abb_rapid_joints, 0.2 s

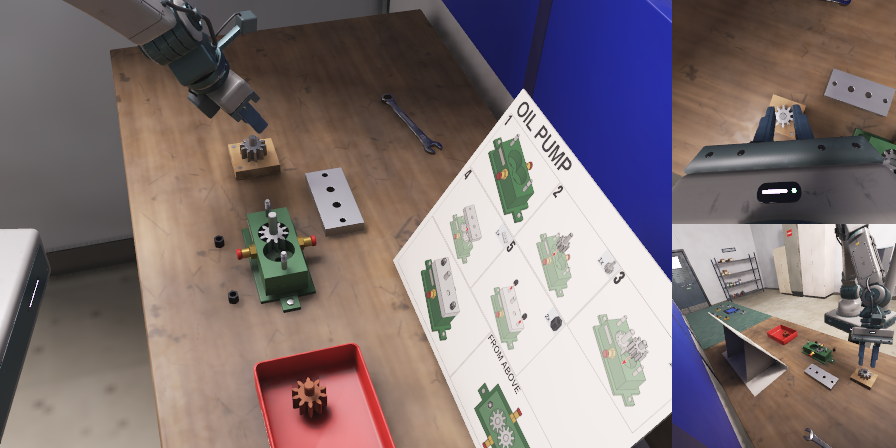R joints -19 27 31 116 -64 20 -115, 467 382 88, 42 30 -86, 60 -80 1, 24. Torso joints 499. Camera 551 -626 830, 3 72 -69, 100 -4 1
MoveAbsJ [-19.5,26.9,31.1,115.7,-64.2,19.7,-115.4], vmax, fine, tool0;
g_MoveTo 24.3;
Set_torso [498.9];

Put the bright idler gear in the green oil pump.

MoveAbsJ [-23.5,28.1,26.8,116.3,-69.5,17.9,-108.8], vmax, fine, tool0;
